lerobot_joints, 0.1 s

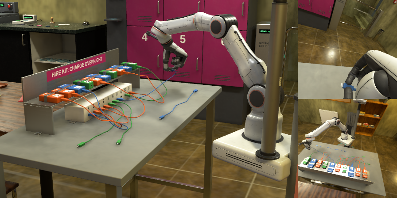R joints 3 35 67 -65 87 80, 761 -171 913, 18 -1 -98, -9 -100 0, 0, tips 21 54 153, 26 80 157, 9 64 89, -14 61 79, -31 60 72. Torso joints 360. Base. Camera -797 1453 1401, 70 -66 -28, -68 -73 0
{"j1.pos": 3.0, "j2.pos": 35.4, "j3.pos": 66.7, "j4.pos": -64.5, "j5.pos": 87.5, "j6.pos": 79.9, "grip.pos": 0, "thumb_x.pos": 21.3, "thumb_y.pos": 53.9, "thumb_z.pos": 153.1, "index_x.pos": 26.2, "index_y.pos": 80.1, "index_z.pos": 156.5, "middle_x.pos": 9.0, "middle_y.pos": 63.9, "middle_z.pos": 88.5, "ring_x.pos": -14.4, "ring_y.pos": 61.1, "ring_z.pos": 79.4, "little_x.pos": -31.4, "little_y.pos": 59.5, "little_z.pos": 72.0, "t1.pos": 359.9, "forward.pos": 0.0, "left.pos": 0.0, "turn_left.pos": 0.0}

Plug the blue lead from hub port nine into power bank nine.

{"j1.pos": 3.3, "j2.pos": 37.5, "j3.pos": 69.9, "j4.pos": -64.5, "j5.pos": 83.2, "j6.pos": 86.0, "grip.pos": 0, "thumb_x.pos": 27.4, "thumb_y.pos": 76.3, "thumb_z.pos": 141.1, "index_x.pos": 30.8, "index_y.pos": 57.2, "index_z.pos": 141.6, "middle_x.pos": 9.0, "middle_y.pos": 64.4, "middle_z.pos": 88.2, "ring_x.pos": -14.5, "ring_y.pos": 61.0, "ring_z.pos": 79.0, "little_x.pos": -30.8, "little_y.pos": 59.6, "little_z.pos": 71.8, "t1.pos": 359.9, "forward.pos": 0.1, "left.pos": 0.0, "turn_left.pos": 0.0}
